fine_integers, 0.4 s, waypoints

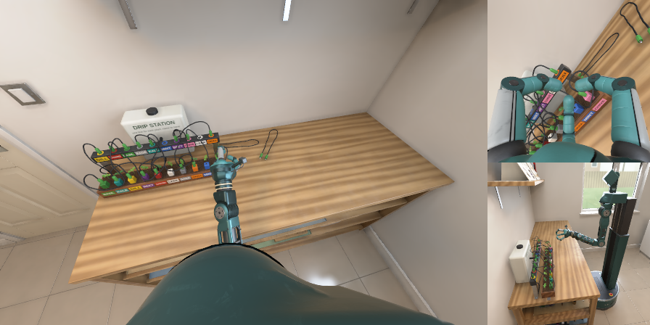R 569 -52 206, 96 -18 -23, -25 -9 -97, 24, tips 0 -20 136, 17 10 136, -17 10 137. Base. Camera 104 -18 709, 62 -15 -77, -24 -97 0
56878,-5173,20600,-13850,14649,-12980,2372,0,-2048,13617,1730,999,13642,-1734,1001,13666,0,0,0

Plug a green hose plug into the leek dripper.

63474,-18647,13490,-15394,17596,-10966,2401,0,-2078,13689,1759,1000,13657,-1718,976,13658,5,0,-2
